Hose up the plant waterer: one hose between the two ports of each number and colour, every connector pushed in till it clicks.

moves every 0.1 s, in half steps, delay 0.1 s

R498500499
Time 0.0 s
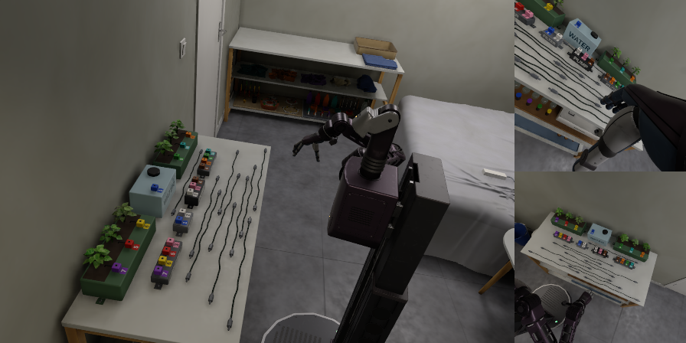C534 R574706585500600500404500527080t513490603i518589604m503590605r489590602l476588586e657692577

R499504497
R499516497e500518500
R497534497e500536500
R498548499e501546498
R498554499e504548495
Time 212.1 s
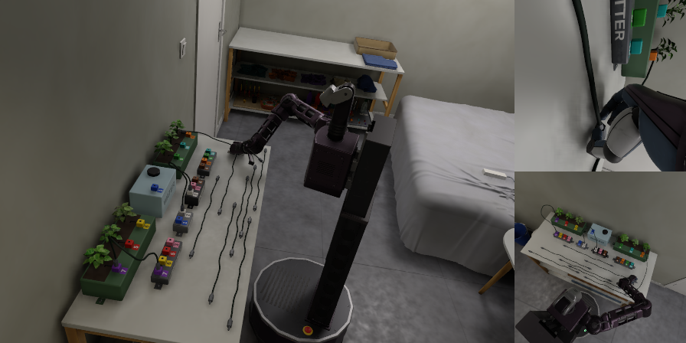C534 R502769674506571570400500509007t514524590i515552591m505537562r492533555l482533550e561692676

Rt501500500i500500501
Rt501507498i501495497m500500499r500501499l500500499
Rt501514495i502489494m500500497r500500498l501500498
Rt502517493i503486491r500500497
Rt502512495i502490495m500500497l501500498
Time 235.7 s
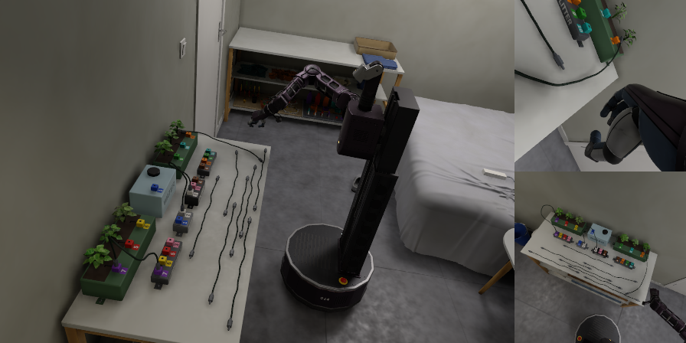C534 R525743708493594533402500482013t514521590i514558592m505536562r492534556l482533550e591677746

B489457514
B491464512
B492471510
B494478508
B496487505
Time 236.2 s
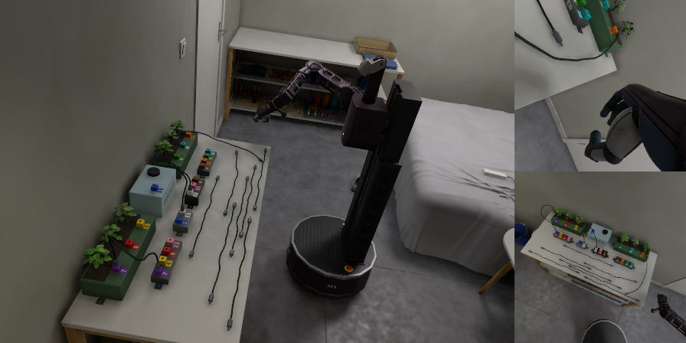C534 R530743722492594533403500477013t514521590i514558592m505536562r492534556l482533550e594677763

B499494502
hold
hold
hold
hold
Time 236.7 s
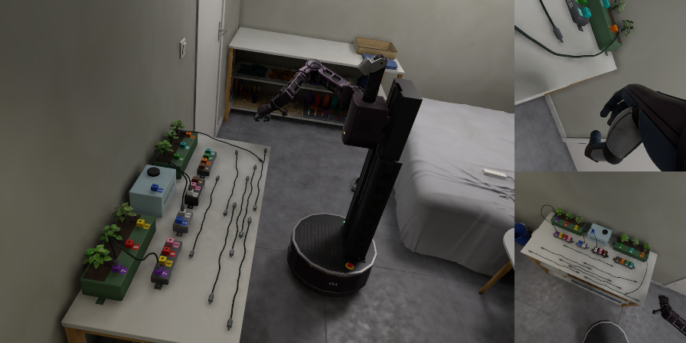C534 R531744724492594533403500476013t514521590i514558592m505536562r492534556l482533550e595677766

R498500478492498499500
R492502454484494496500
R487506428475490492500
R485506413469488490500
R483508405466486489500e470514467
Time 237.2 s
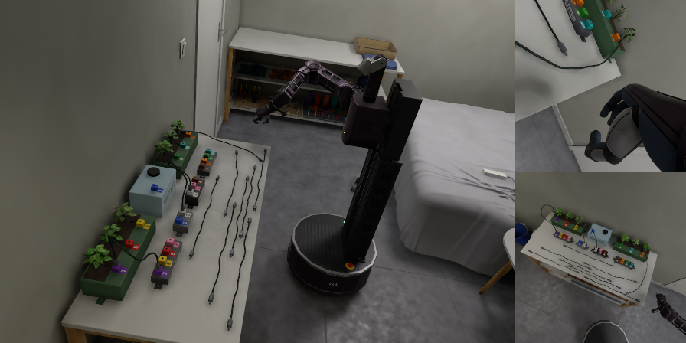C534 R530744718493596526404500473013t514521590i514558592m505536562r492534556l482533550e592678764

R484508404466486489500e471512465
R483506401466486489500
R484508404466486487500
R484508404466486487500
R486510404467488485500
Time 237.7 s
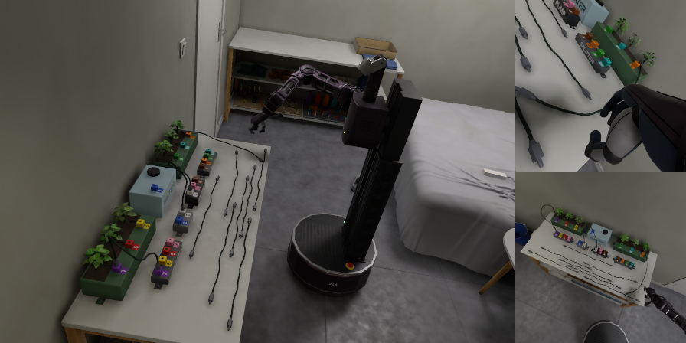C534 R525747691503600494408500461013t514521590i514558592m505536562r492534556l482533550e584683754

R495518408467488485500
R506528417467486485500
R522536444471488487500
R534538474478492489500e504544506
R532532495486494492500e511530517
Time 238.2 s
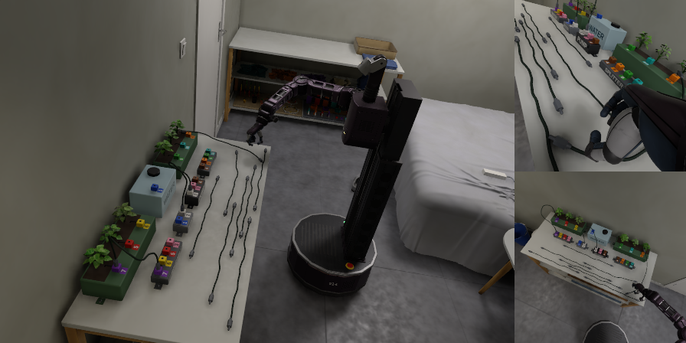C534 R525752669518593468413500451013t514521590i514558592m505536562r492534556l482533550e579695745

R523522500490496494500
R513512499
hold
hold
hold
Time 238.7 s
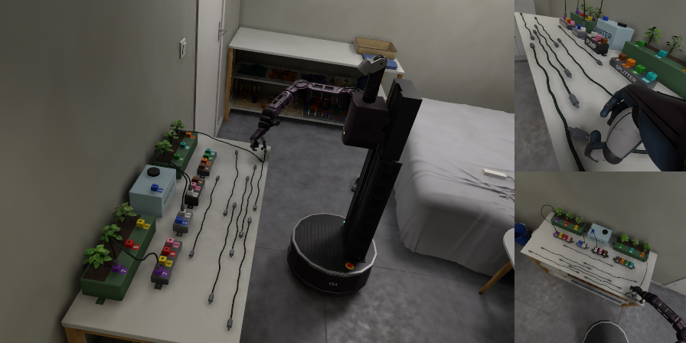C534 R530757669523589461415500448013t514521590i514558592m505536562r492534556l482533550e581700748

R505520493500498500500
R507542488498498499500
R507554488
R504550491
R502540494500500500500
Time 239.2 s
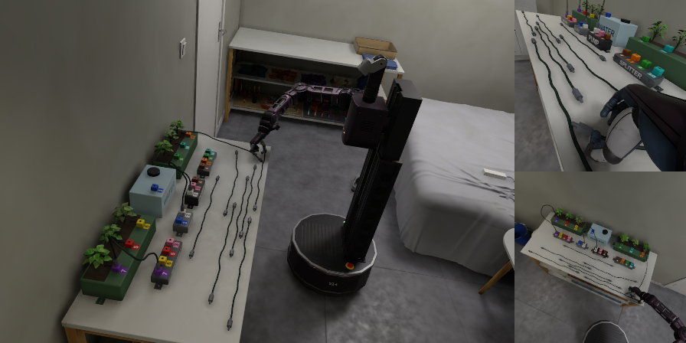C534 R531764667524589461415500447013t514521590i514558592m505536562r492534556l482533550e581705746

R501526496
hold
R503504499
hold
Rt499500500
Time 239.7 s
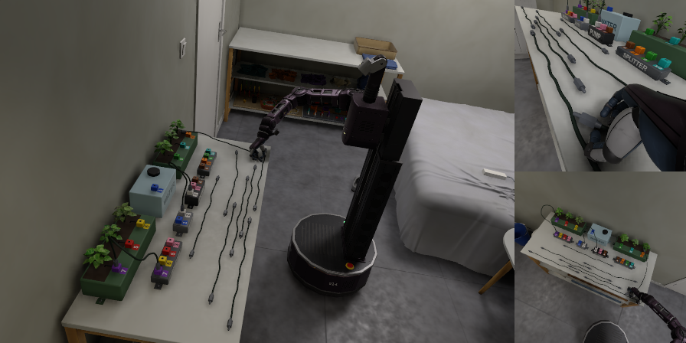C534 R531770667524589460415500447013t515521590i514558592m505536562r492534556l482533550e581709745

hold
hold
hold
hold
hold
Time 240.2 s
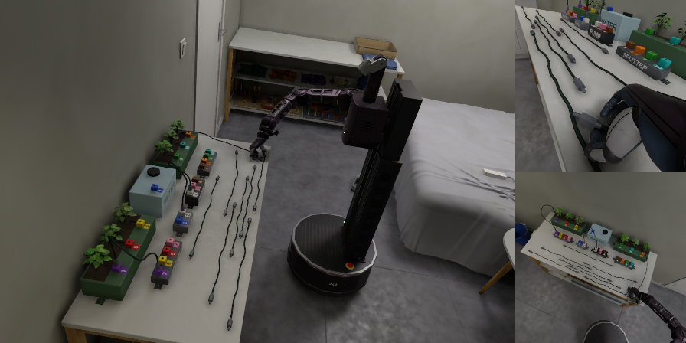C534 R531770667524589460415500447013t515521590i514558592m505536562r492534556l482533550e581709745

Rt499505500i500495500
Rt500505500i501495500
Ri501495500
Ri501495500
Ri500495500
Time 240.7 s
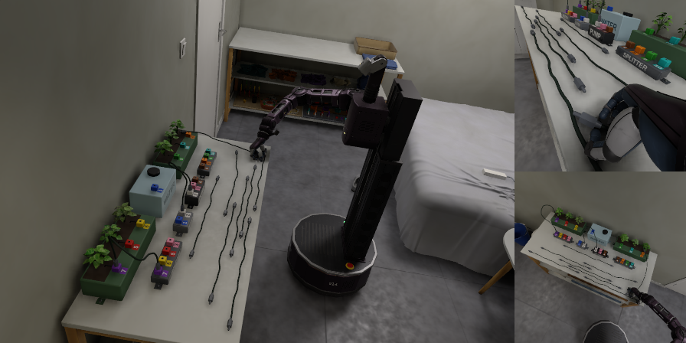C534 R531770667524589461415500447010t515523591i515554592m505536562r492534556l482533550e581709745

Ri500495500
R501502496t499499500i500495500
Ri501495500
Ri501495500
Ri501495499
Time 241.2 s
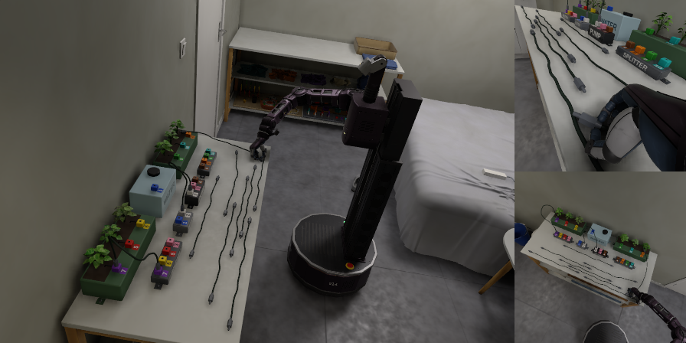C534 R531770667524589461415500447006t515523591i515547592m505536562r492534556l482533550e581709745

Rt499499500i500495499
Ri500495499
Rt499501500i500499500
Rt500508497i501495496m500500499r500500499l500500499
Rt501515494i503489491m500500498r500500497l500500498
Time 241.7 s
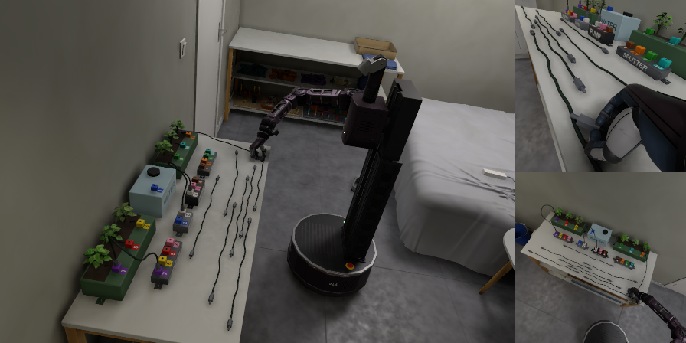C534 R531770667524589461415500447004t515522591i516542592m505536562r492534556l482533550e581709745

Rt501519491i503485488m500500497
R501498498l501500498
R501484498t501517492i503485489m500500497r500500498l501501498
R501462496t501517491r500500498e499472508
R503434497i503485488m500500497r500500498l500500498e499452515
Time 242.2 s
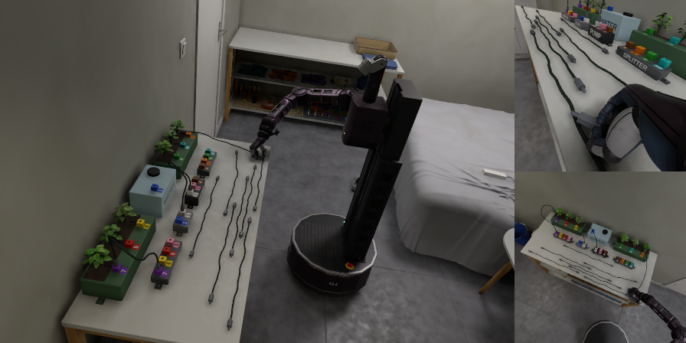C534 R531770667525589461415500447000t516527590i517541591m505536559r492534553l482533548e581709745

R507412498t501518491r500500498l500500498e498440516
R509394499e500434517
R510384497i503484487m500500498r500500498l500500498e505434519
R510380497
R510384497e508434512
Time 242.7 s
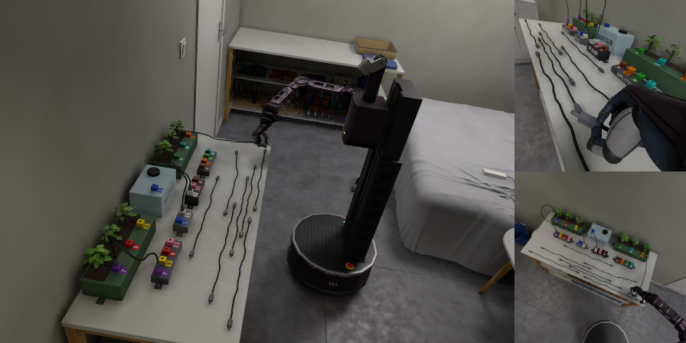C534 R532747667524589460415500447000t516527590i516541591m505536556r492534550l482534545e581694749

R510398497t501518490m500501498r499501499l500501499
R507420498
R505444498
R505462498
R503480497i504484487r500501499
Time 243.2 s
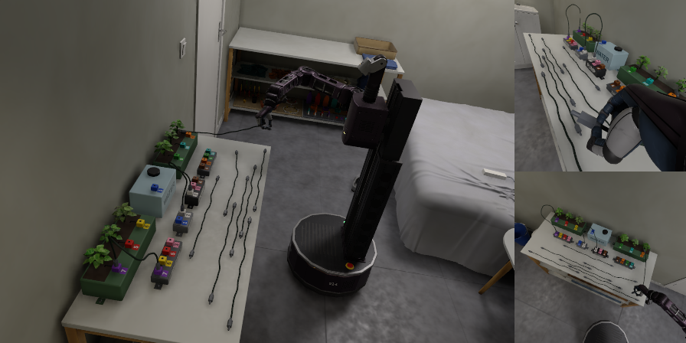C534 R534725667524589461415500447000t515527590i517541591m505537553r491534548l482534543e583682751

hold
hold
hold
hold
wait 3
B497500500
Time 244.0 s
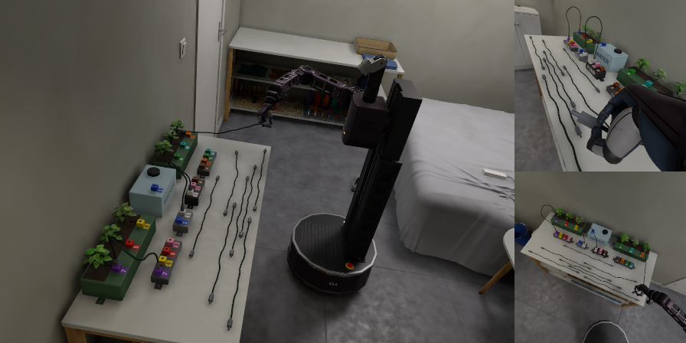C534 R534721667524589460415500447000t515527590i516541591m505537553r491535547l482535543e583681751

B487499500
B472498500
B457497500
B446496500
B441496501
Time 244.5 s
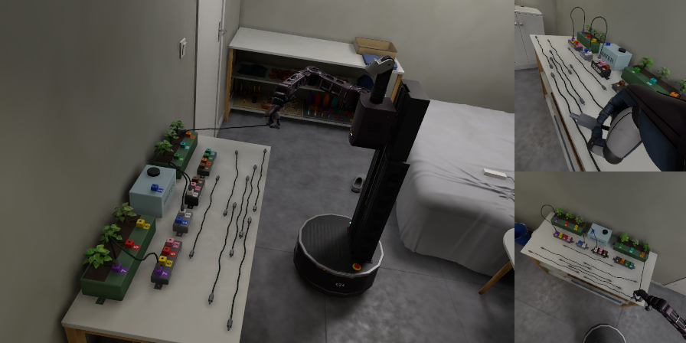C534 R547721666524589460415500447000t513528590i516541591m505537553r491535547l482535543e593681751

B438496501
Rt509508497i505480484m500501500r500501499 B440496501
R533492487t505503500i505479483 B444496500
R523490496501500503500t504504499i505475481m499499498 B509501500
Ri508462477m499499499
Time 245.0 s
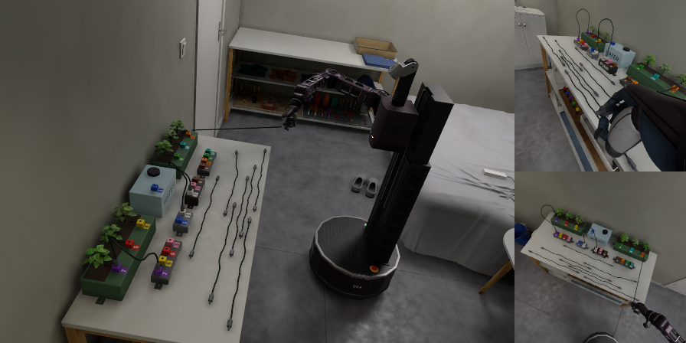C534 R565721668524588460414500450000t515542584i513567597m507539554r491536547l482535543e617681750

R521494491m499500500
R533486491500496506500
Ri507464479
R500502500i505479485
hold
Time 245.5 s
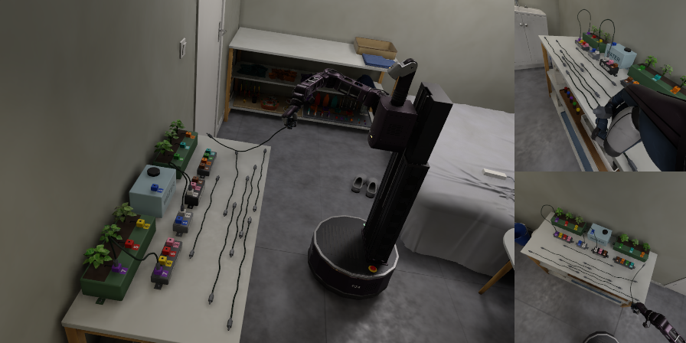C534 R566720667523589460414500449000t516539584i516543592m506537551r491536547l482535543e615681750

hold
hold
hold
hold
hold
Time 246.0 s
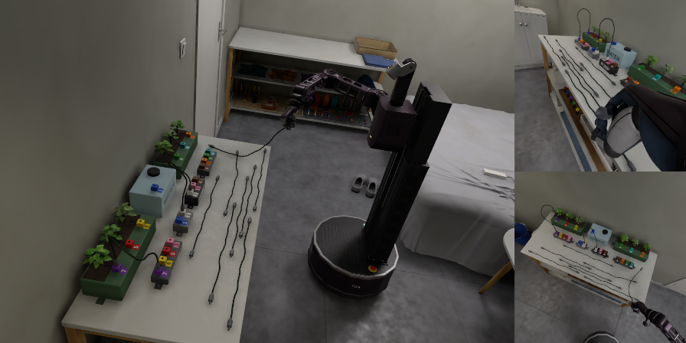C534 R564721667524589460414500448000t516539584i516542593m506537551r491536547l482535543e615682749

hold
hold
hold
hold
Rt500501502i503485488m499501502 B501506500
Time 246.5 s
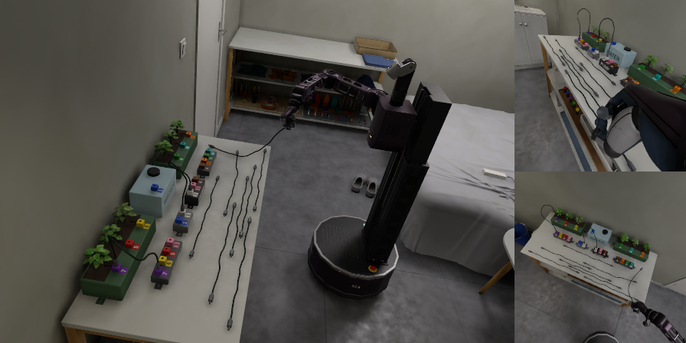C534 R564722667524589460414500449000t516539584i516542593m506537551r491536547l482535543e615682749

Ri503486488 B503516500
R500500494 B505528500
Rt500499503i503488490 B507538500
B509548500
B511555500
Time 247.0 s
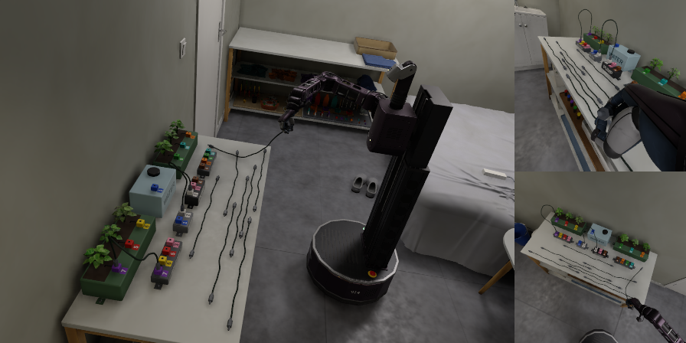C534 R560722654524589460414500449000t516538584i516542593m505537551r491536547l482535543e612682739

Ri503489491 B512562500
Rt500501502i503487489 B513566500
Rt500503501i503486488 B513567500
Rt501504500i504484486 B513568500
Rt501505500i504483485 B512566500
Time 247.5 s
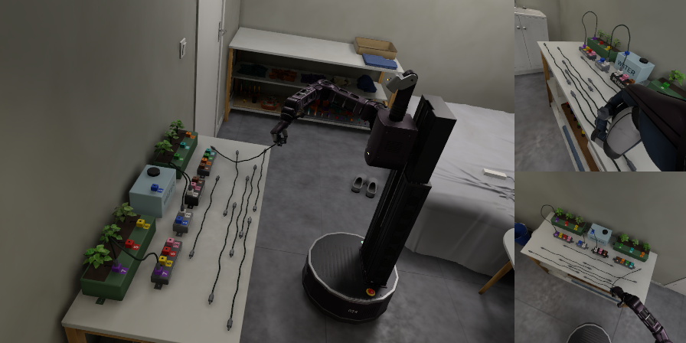C534 R552722626524589460414500449000t516538584i516542593m505537551r491536547l482535543e603682708

Rt501506499i504483484 B511562500
B511556500
B509548501
B508539501
B505528500
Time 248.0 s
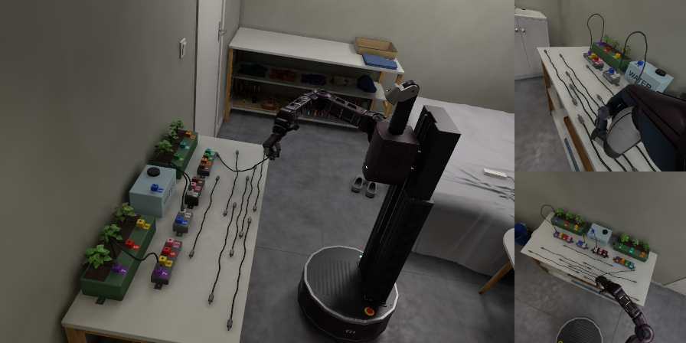C534 R542722593524589460414500448000t516539584i516541593m505537551r491536547l482535543e594682678

B503517499
B502508500
Rt500502501i503485487 B506507500
Rt500501502i503486488 B513515500
B522527500
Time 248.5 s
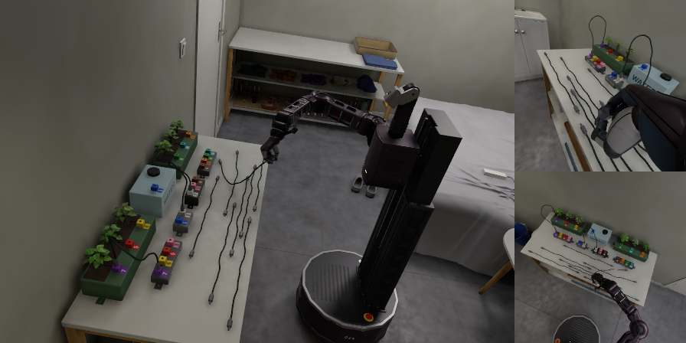C534 R540721587523589460414499449000t516538584i516542593m505537551r491536547l482535543e591682669

B529536501
B535543501
B538548501
Rt500502502 B541552500
B541551500
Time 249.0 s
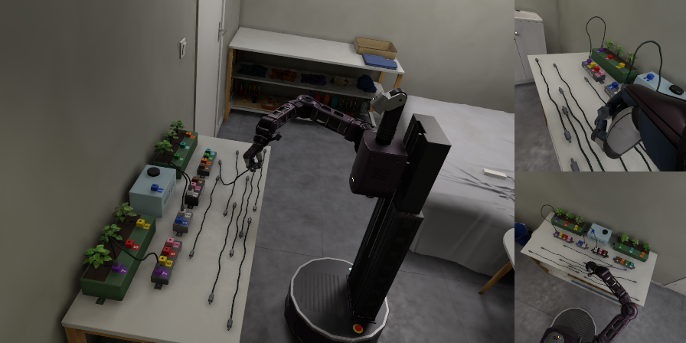C534 R520722567524589460414500448000t516538584i516542593m505537551r491536547l482535543e573682651

Rt500503501 B540549501
Ri503485487 B536545501
B531539501
B525530500
Rt501504501 B517521500
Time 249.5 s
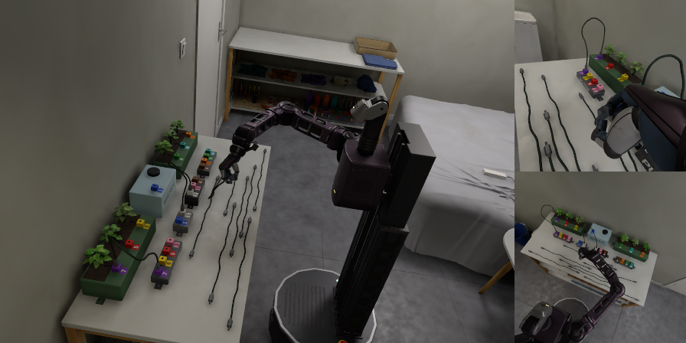C534 R499722544524589460415500448000t516538584i516541593m505537551r491536547l482535543e552682629

Ri504484486 B508511500
B502506500
Rt501504500 B500512500
Ri504484485 B501524500
Rt500502502i503486488 B502537500
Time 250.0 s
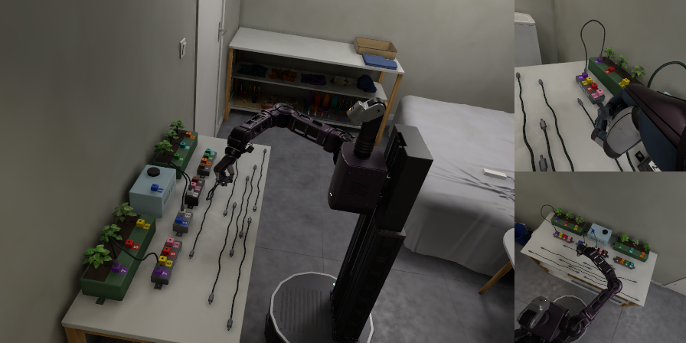C534 R496721540524588460414499448000t516538584i516541593m505537551r491536547l482535543e546682622

Ri503487489 B502547500
Rt500501502 B502556500
Rt500499503i503488490 B502562500
Rt500500503 B503566500
B503568500
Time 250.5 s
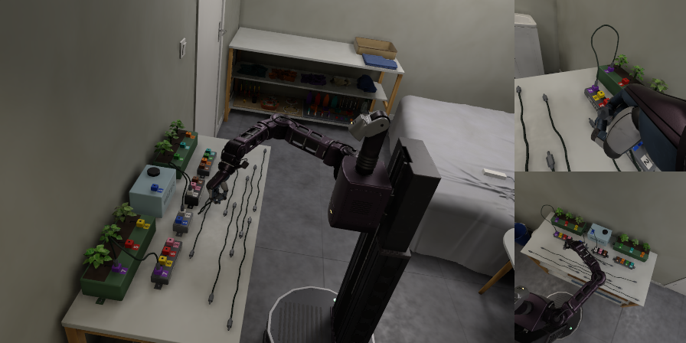C534 R492722511524589460415500448000t516538584i516542593m505537551r491536547l482535543e543682597

Rt500502502i503487489 B503568500
Rt501503501i504485487 B503566501
Rt501505500i504484486 B502561501
Rt500502502i503486488 B502555500
Rt499498504i502490492l500501499 B502547500
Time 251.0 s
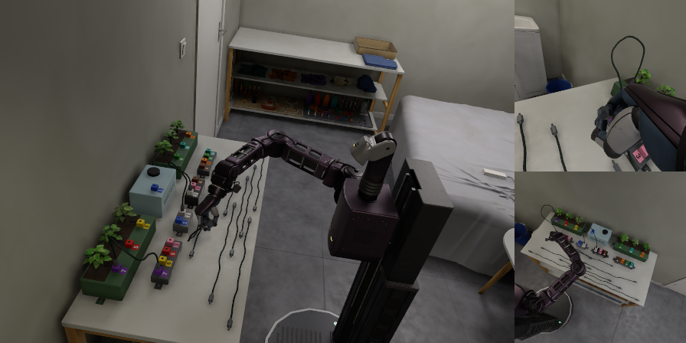C534 R487722477524589460415500448000t516538584i516542593m505537551r491536547l482535543e538682563

B502537500
B501527500
Rt500500503i502488490 B500515500
Rt500502502i503486489
Rt500503501i503485487
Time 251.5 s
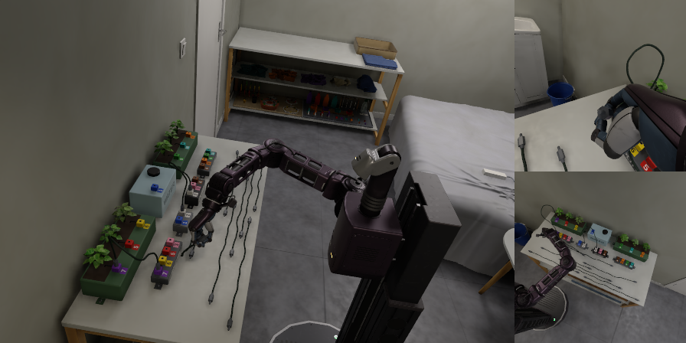C534 R485722461524589461415500448000t516538584i516542593m505537551r492536547l482536542e536682545

Rt501504500i504484485
Rt501505500i504483485
hold
Ri504483485
Rt500501502i503486488
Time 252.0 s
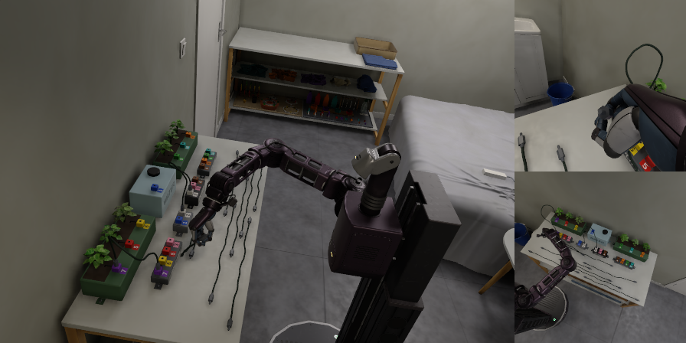C534 R485722462524589460415500448000t516539584i516541593m505537551r492536547l482536542e536682545

hold
hold
R512506481504506501500
R521512461509514504500t500502502
R536520439512522507500
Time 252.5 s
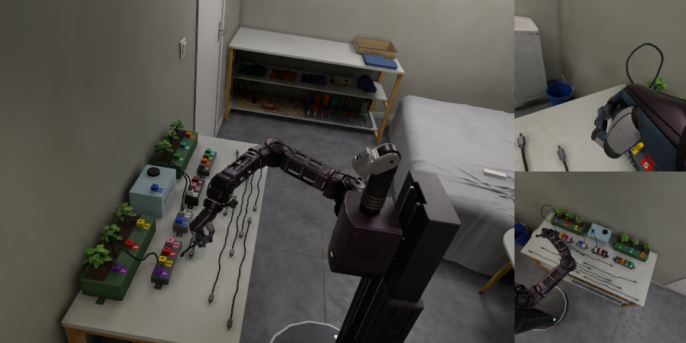C534 R486723461523589461413500450000t516538584i516541593m505537551r492536547l482536542e536681545

R543524429514528508500
R544528425517532506500t500503501i503485487
R536530428517532506500t501504500i504484485
R523532440517532506500t501506499i504483484
R515536450518532505500
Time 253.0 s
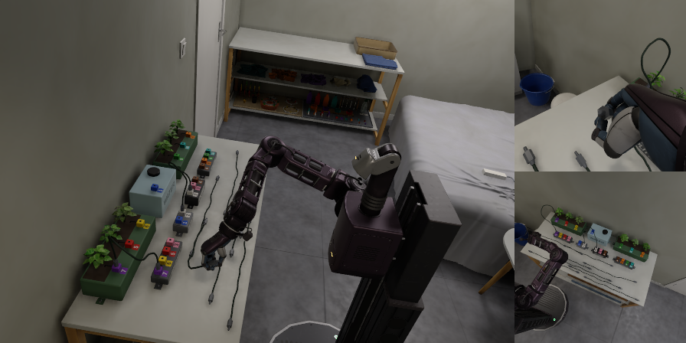C534 R494729446510594469405501470000t516539584i516541593m505537551r492536547l482536542e532671530

R504538463518532503500
R494540472518532503500t501505500e491506419
R483544483518532503500
R476546489519530501500t501503501i504484486e493530435
R472546495517530500500t500501502i503487488e491550445
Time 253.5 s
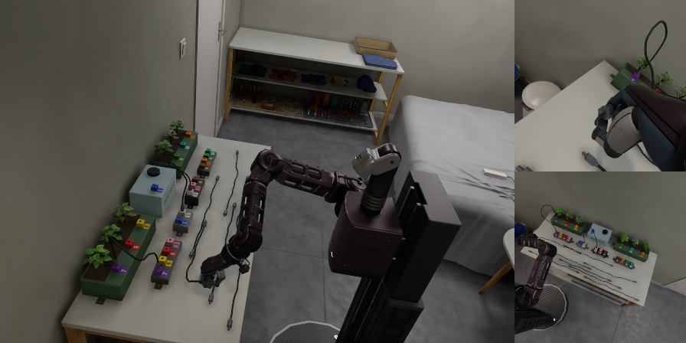C534 R493740437500599484400500501000t516539583i516541593m505537551r492536547l482536542e528673509

R470546499517530500500e493560452
R468554500515528499500e495572453
R468562500516524498500e498582454
R470570499511518498500t501503501i504485487
R476572501506510500500t501504500i504484485e506588479
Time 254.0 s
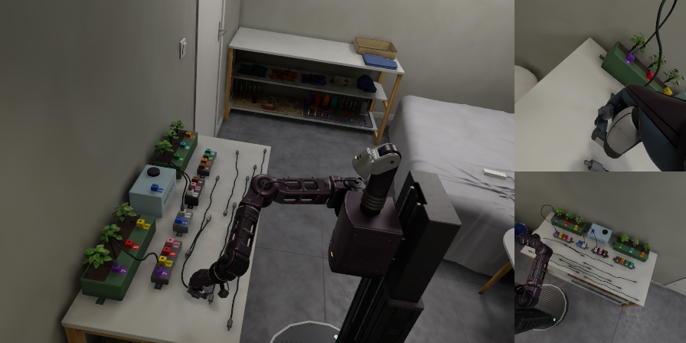C534 R485754437500600499403500524000t516539584i516541593m505537551r492536547l482536542e527689497

R484558502502504501500t501506500i504483484e507580494
R490544503e507566498
R494526500t501504501i504484486e506538500
R498518499t500501503i503487489e504526500
hold
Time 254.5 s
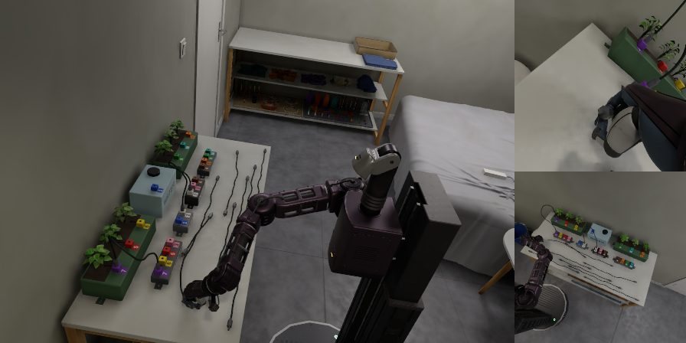C534 R481766438500600500404500527000t516540583i516541593m505537551r492536547l482536542e528706493

R500502500t500501502
Ri503486488
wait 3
R502498501
hold
R501498503i503486487
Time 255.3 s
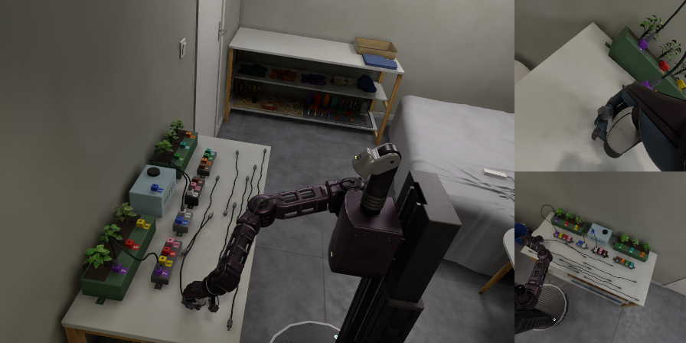C534 R481767438500600500404500527000t515539584i516541593m505537551r492536547l482536542e529707493

R502498501t501502501
Ri504485486
Rt501503501
hold
Rt497509505i498509505m500500506r500499505l501499504
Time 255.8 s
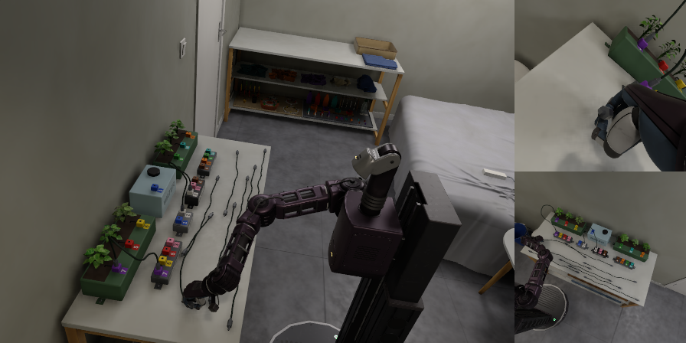C534 R481767438500600500404500527000t516539583i516541593m505537551r492536547l482536542e529707494

Rt497508505i498508504
Rt496499508i498510504m500500506r499499505l500499504
Rt493479511i498511503m499501506r498500506l500499505
Rt493476512i498511503m499501506r498500506l500500505
Rt494478509i498511502m499501506r499500506l500500505
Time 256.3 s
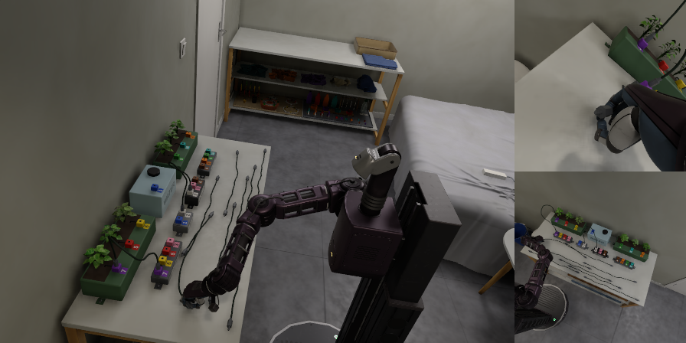C534 R481767438500600500404500527000t510535594i514555599m505538559r490535554l482534548e529707494

Rt495484506i497511502m499502506r500501506l500500505
Rt496486504i497511501m499502506r500501506l500501505
Rt496487503i497512500m499503507r500502506l500501505
Rt497488502i497512500m499503507r500502506l500502506
Rt498492502i498512499m499504506r500503506l500502505
